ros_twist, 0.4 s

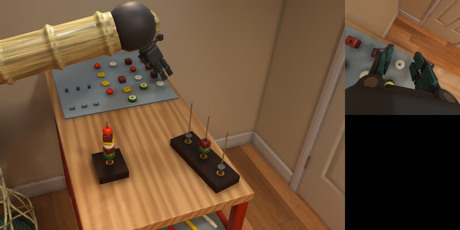R 854 129 74, 51 7 -86, 15 -99 0, 52. Base. Camera 305 -1060 803, 37 72 -59, 91 -42 5

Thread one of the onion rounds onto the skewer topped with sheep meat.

twist: {linear: {x: 0.000, y: -0.005, z: -0.016}, angular: {x: 0.00, y: 0.00, z: 0.00}}
gripper: {position: 0.052}
cmd_vel: {linear: {x: 0.000, y: 0.000}, angular: {z: 0.000}}
